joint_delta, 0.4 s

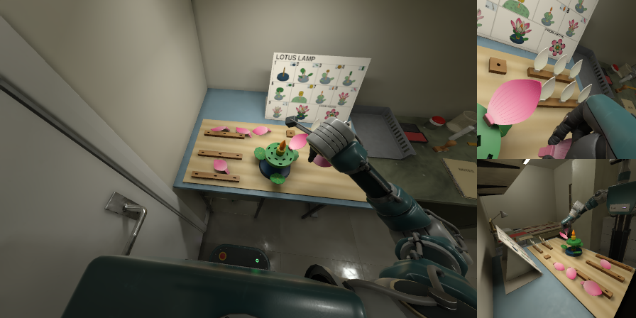R joints 32 47 -35 131 24 -116 78, 453 -221 149, -3 -2 -100, 80 -60 -1, 4, tips 16 32 124, 17 57 125, 6 45 63, -10 43 56, -22 42 51. Torso joints 731. Base. Head 7 58. Camera 122 5 618, 53 6 -85, 11 -99 0

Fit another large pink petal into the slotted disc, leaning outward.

R830509139461679499655496t502515495i502485494m500500501r500500500l500500500 B500500500
